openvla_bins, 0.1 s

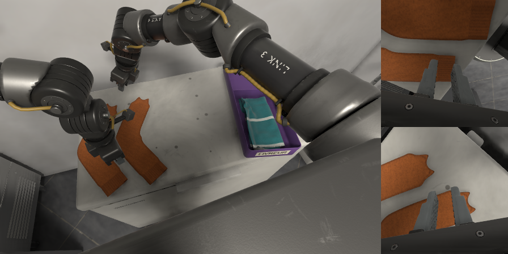R -262 -162 726, -38 37 85, 34 -80 50, 22. L -220 90 566, 0 54 84, 56 70 -45, 22. Base. Camera 1492, 0 -54 -84

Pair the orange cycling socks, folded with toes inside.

128 128 128 128 128 128 50 128 128 128 128 128 128 51 128 128 135
